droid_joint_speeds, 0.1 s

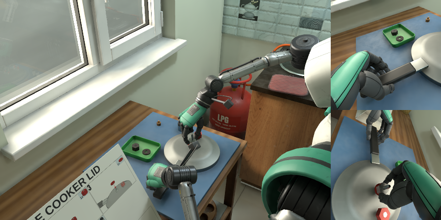R joints 109 40 -113 96 114 -40 -28, 516 -45 78, -1 0 -100, 31 95 -1, 10, tips 14 29 124, 15 64 125, 7 44 63, -10 41 57, -21 41 52. L joints 13 40 -17 128 30 -71 53, 477 145 45, 9 -40 -91, -99 -13 -4, 26, tips 15 -25 124, 21 -66 125, 4 -66 125, -12 -64 122, -28 -63 109. Torso joints 230. Base. Camera -2 690 819, 54 -62 -56, -76 -64 -3

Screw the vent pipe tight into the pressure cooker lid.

[0.63, -0.16, -0.73, 0.48, -1.37, 0.51, 2.67, 1.00, 0.000, 0.000, 0.000, 0.000, 0.000, 0.000, 0.000, 0.000, 0.000, 0.000, 0.000, 0.000, 0.000, 0.000, 0.000, 0.01, 0.00, -0.01, 0.00, -0.01, -0.01, 0.00, 0.88, 0.000, 0.000, 0.000, 0.000, 0.000, 0.000, 0.000, 0.000, 0.000, 0.000, 0.000, 0.000, 0.000, 0.000, 0.000, 0.000, 0.000, 0.000, 0.00]
